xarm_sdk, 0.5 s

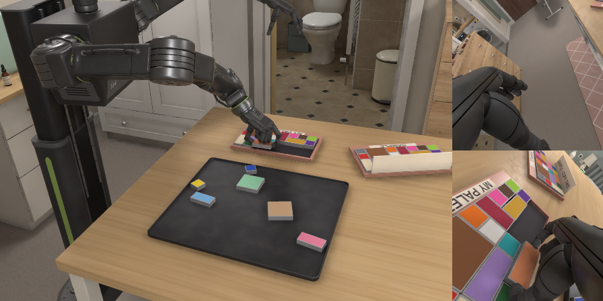R 526 -6 871, 0 0 -100, 98 -18 0, 34, tips 13 7 95, 12 71 94, 5 38 53, -9 36 47, -18 35 43. L 539 359 1091, 0 0 -100, -98 -20 0, 81, tips 13 10 103, 18 -89 104, 3 -90 105, -11 -90 102, -24 -88 86. Base. Camera 704 -1089 1496, -22 83 -50, 97 23 -5
right.set_servo_cartesian([526.2, -6.1, 870.6, 179.9, -0.1, 79.8])
right.set_gripper_position(361)
right.move_thumb(12.5, 7.3, 94.7)
right.move_index(12.4, 70.5, 94.4)
right.move_middle(5.5, 37.8, 52.7)
right.move_ring(-8.9, 35.8, 46.8)
right.move_little(-18.4, 35.2, 43.0)
left.set_servo_cartesian([538.9, 359.3, 1091.5, 180.0, 0.3, -78.3])
left.set_gripper_position(850)
left.move_thumb(12.7, 10.3, 103.3)
left.move_index(17.7, -89.0, 104.3)
left.move_middle(3.3, -89.5, 105.2)
left.move_ring(-10.5, -90.1, 102.1)
left.move_little(-23.7, -87.9, 85.7)
base.move(0.0, 0.0, 0.0)

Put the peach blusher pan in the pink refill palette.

right.set_servo_cartesian([524.9, -5.3, 868.5, 179.9, -0.1, 79.8])
right.set_gripper_position(199)
right.move_thumb(12.1, 9.7, 94.3)
right.move_index(12.4, 68.8, 94.4)
right.move_middle(5.5, 37.3, 53.4)
right.move_ring(-9.1, 35.9, 46.4)
right.move_little(-17.8, 34.8, 43.1)
left.set_servo_cartesian([539.1, 359.4, 1091.3, 180.0, 0.3, -78.3])
base.move(-0.2, 0.0, 0.0)
